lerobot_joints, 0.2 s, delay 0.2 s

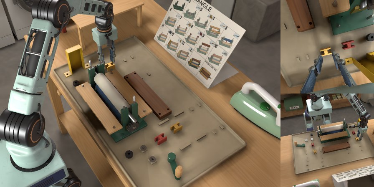R joints -39 46 -6 80 5 54 122, 511 338 49, 0 0 -100, -100 0 0, 39. Torso joints 368. Base. Camera -9 -695 1112, 37 55 -75, 83 -56 0
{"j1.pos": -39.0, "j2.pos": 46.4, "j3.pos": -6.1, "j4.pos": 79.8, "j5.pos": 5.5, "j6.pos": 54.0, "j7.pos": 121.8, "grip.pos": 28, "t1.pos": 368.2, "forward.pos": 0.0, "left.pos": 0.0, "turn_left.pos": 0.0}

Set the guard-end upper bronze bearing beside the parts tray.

{"j1.pos": -39.0, "j2.pos": 46.4, "j3.pos": -6.1, "j4.pos": 79.8, "j5.pos": 5.5, "j6.pos": 54.0, "j7.pos": 121.8, "grip.pos": 38, "t1.pos": 368.1, "forward.pos": -0.1, "left.pos": 0.1, "turn_left.pos": 0.0}
